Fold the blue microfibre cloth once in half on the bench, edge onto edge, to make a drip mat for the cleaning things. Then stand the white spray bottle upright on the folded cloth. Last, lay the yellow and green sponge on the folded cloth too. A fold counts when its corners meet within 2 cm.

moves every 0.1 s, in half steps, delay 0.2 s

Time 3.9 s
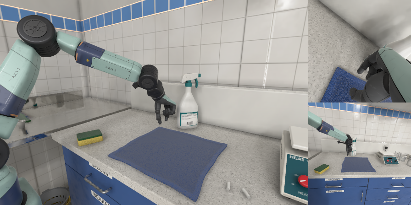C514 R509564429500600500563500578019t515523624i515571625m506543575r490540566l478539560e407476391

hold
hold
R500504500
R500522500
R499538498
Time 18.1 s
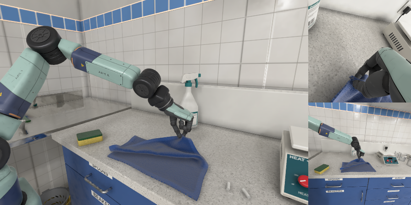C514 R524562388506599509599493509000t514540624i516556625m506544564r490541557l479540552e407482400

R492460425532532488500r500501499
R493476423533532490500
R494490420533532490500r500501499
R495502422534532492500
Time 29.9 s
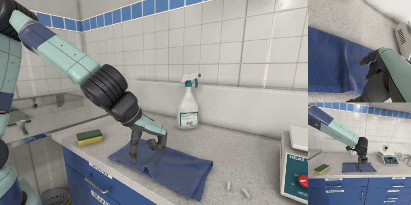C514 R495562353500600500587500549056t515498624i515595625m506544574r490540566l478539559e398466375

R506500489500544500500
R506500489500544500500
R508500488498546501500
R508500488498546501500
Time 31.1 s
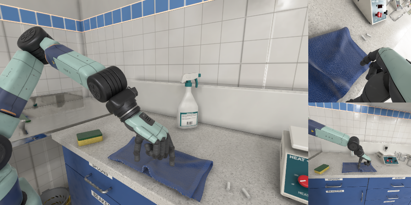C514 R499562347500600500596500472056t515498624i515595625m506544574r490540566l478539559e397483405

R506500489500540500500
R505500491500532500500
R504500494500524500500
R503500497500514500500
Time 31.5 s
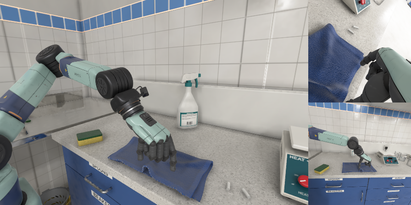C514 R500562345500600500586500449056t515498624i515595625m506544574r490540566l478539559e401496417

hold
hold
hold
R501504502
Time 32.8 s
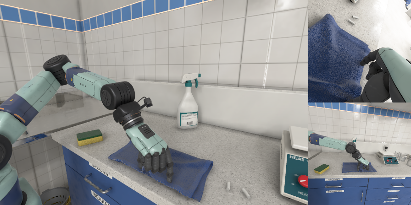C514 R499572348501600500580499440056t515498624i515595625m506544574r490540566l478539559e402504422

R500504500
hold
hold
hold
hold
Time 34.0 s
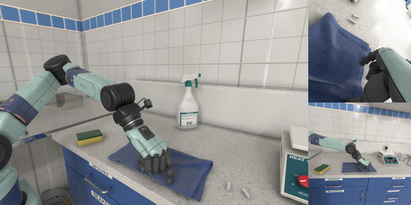C514 R499573348501600500580499440057t515498624i515595625m506544574r490540566l478539559e402504422

hold
R502504499t501491499i500510498
R504504498t501489499i500512498
R505504496t500489498i500511497
R505504496t500492497
R507502495i500501499
R507502495i500499500
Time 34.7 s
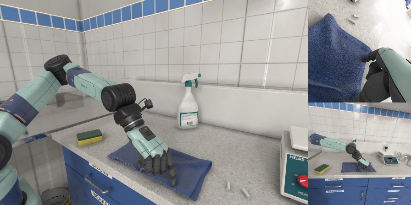C514 R499573347501600500580499440072t516488623i515606623m506544574r490540566l478539559e403504422

R507502495t499499499i500497501
R506504498t500501500i501495502
Rt500504501i501494502
R502502499t500506502i500493502
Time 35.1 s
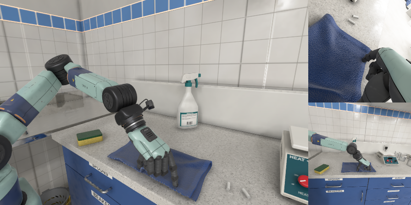C514 R500573346501600500580499440075t515484621i515605623m506544574r490540566l478539559e404503421

Rt500507502i500492502
Rt500508502i500492502
Rt501508502i501492502
Ri501493502
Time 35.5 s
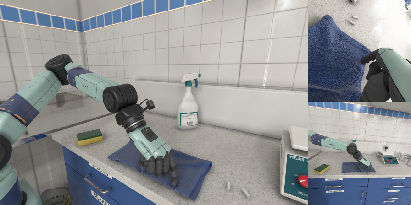C514 R501573346501600500580499440068t515489622i515599625m506544574r490540566l478539559e404503421

Rt501504501i501494502
Rt500501500i500494501
Rt500501500
Ri500496501
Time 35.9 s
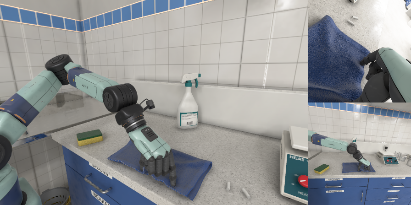C514 R501573346501600500580499440062t516493623i516596626m506544574r490540566l478539559e404503421

hold
Ri500498500
Ri501499500
Ri501501499
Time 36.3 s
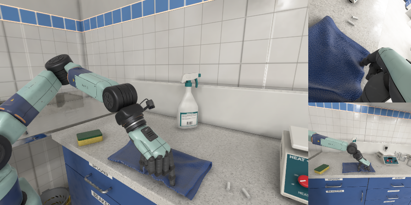C514 R501573346502600500580498440061t515493623i515594627m506544574r490540566l478539559e404503421

Ri501501500
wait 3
Ri500501500
hold
hold
Ri500501499
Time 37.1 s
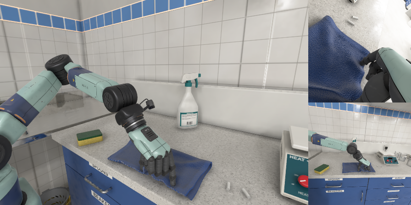C514 R501573346501600500580499440062t515493623i515596626m506544574r490540566l478539559e404503421

Ri500502499
hold
hold
Rt501500500
Ri501499501
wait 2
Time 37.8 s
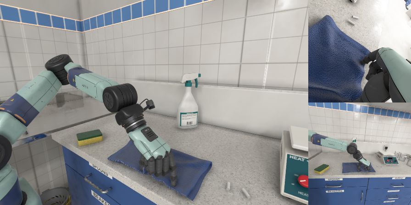C514 R501573346501600500580499440063t515493623i515598625m506544574r490540566l478539559e404503421

Ri500499500
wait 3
Rt501501500
Rt502501500
hold
Rt502500500
Rt502500500
hold
hold
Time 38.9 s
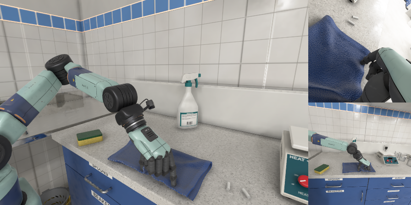C514 R501573346501600500580499440062t518493623i516597626m506544574r490540566l478539559e404503421

hold
Rt502501500
hold
Rt502500500i500498500
Rt501500500
hold
hold
Ri500497501
Ri500496501
hold
Ri500495501
hold
hold
Ri500496501
Ri500496501
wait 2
R498504501
R498490501
R498474501i500497500
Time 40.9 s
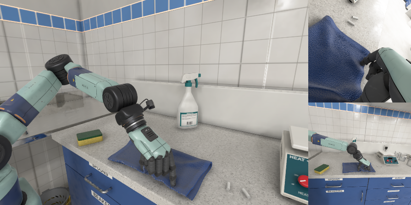C514 R501573346501600500580499440062t518493623i515595626m506544574r490540566l478539559e404503421

R502456504
R505444507t498498501i500505499
R506446508t497497500i500510498
R508454509t497497500i500510498
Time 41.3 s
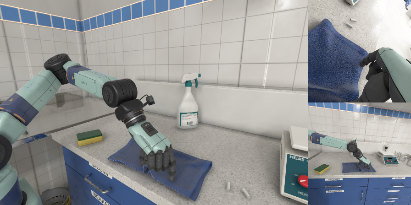C514 R501568346501600500580499440060t518493623i515592626m506544574r490540566l478539559e403503421

R505472507i500507499
hold
hold
hold
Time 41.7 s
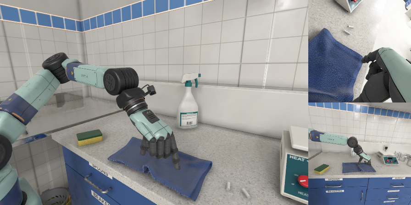C514 R502561348501600500580499440070t515489623i515604624m506544574r490540566l478539559e402502421

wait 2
Ri501502499m500500504
Rt500499500i504503500m499505522
Ri507503500m498528544
Rt500499500i507503500m497551544
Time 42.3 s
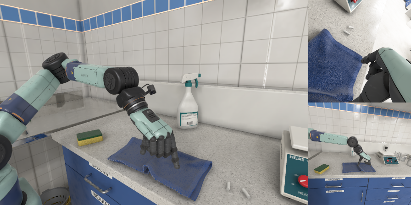C514 R502561348501600500580499440069t515489623i516602625m506543577r490540566l478539559e402502421

Ri505501500m499548527
Rm503533506
Rm503518500
hold
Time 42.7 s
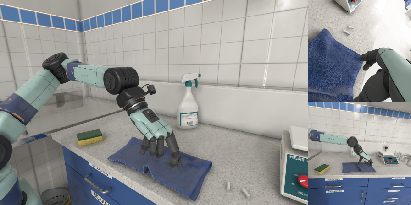C514 R502561348501600500580499440096t515488623i524605624m504593626r490540566l478539559e402502421

R501496502t500505501i500495501m501492500
R505484513497494499500t500516501i500488501
R512466528495484498500i500487501m500489500e483494501
R518442547492472497500t500512500i500489500m500488500
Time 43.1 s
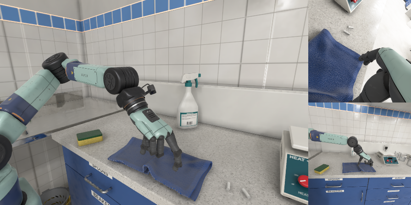C514 R502560348501600499580499440088t515494624i524599626m507596625r490540566l478539559e402502421

R522422562491464495500t500511500i500489500m500488500
R527410573491458493500t500507500i500490500m500495500
R529406577491456493500t500506500i500496500m500496500
R529404577488454492500t500501500i500501500m500499500e464458472
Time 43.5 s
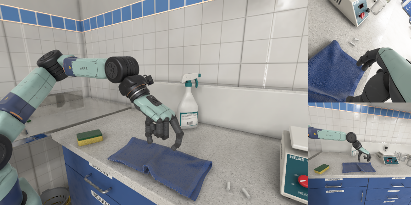C514 R505551356503600496588495453061t515508624i524586626m507584625r490540566l478539559e398499420

R529402579488454492500t500506500i500499500m500495500r500500499e470460469
R529402579488454492500t500499500i500500499m500499500r499500500e475460467
R529402579491454493500t500506499i499496499m500497499r500500499e482458464
R527402578491454493500t500499500i500499500m500501500r500500501e489458459
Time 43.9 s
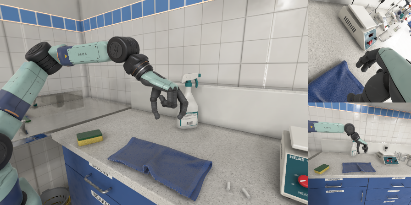C514 R510535369509599490597489479053t515513624i524583626m507581625r490540566l478539559e391492416

R527402578491452493500t500499500e495460459
R529402577491452493500e502462458
R529404577491454493500e510464457
R528410575490454491500
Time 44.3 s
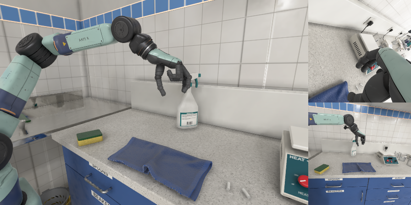C514 R515518382516598488599485507053t515513624i524582625m507581625r490540566l478539559e389485409

R527416573490454491500
R525424570490454491500
R524434566491454493500
R522446562491454493500
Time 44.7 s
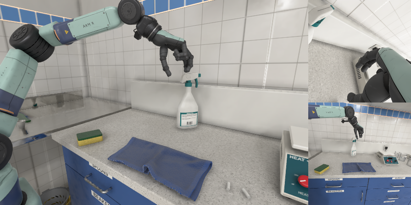C514 R521503394524596487592482534054t515513624i524582625m507581625r490540567l478539559e391480402

R521458560489454494500
R521470554490454491500
R520480552490454491500
R518492547491454493500
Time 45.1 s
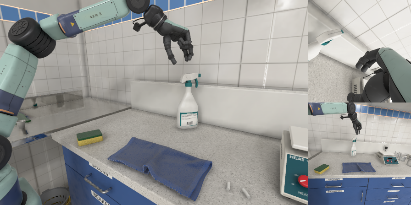C514 R525494405531594487579482558054t515513624i524582625m507581625r490540567l478539559e397476396

R517500545491454493500
R515508541489454494500
R515512541491454493500
R515516541491454493500
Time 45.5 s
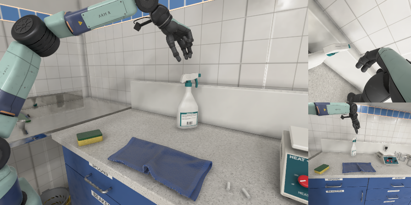C514 R528492413537592491560483578054t515513624i524582625m507581625r490540567l478539559e403476392

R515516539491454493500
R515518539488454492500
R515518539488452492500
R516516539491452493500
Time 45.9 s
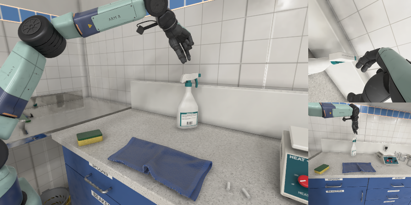C514 R531495420543590496536487592054t515513624i524582625m507581625r490540567l478539559e409477390

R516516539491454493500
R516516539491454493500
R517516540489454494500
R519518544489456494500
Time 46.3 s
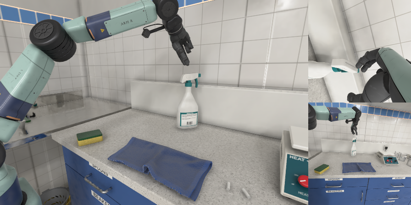C514 R534497427547588502510493599054t515513624i524582625m507581625r490540567l478539559e419480389

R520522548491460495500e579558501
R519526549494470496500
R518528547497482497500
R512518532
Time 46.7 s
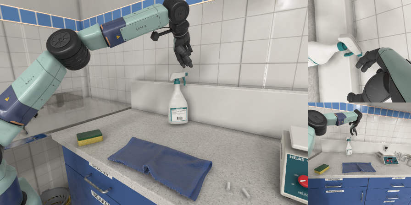C514 R537500435549587509485499599054t515513624i524582625m507581625r490540567l478539559e431487388

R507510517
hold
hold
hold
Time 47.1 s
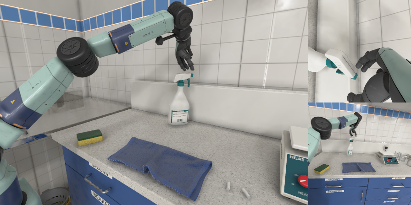C514 R539503440549587510479500598054t515513624i524582625m507581625r490540567l478539559e437493388

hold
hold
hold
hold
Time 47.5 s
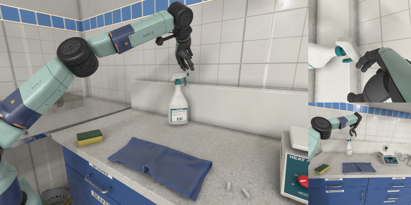C514 R539504440549587510479500598054t515513624i524582625m507581625r490540567l478539559e437493389

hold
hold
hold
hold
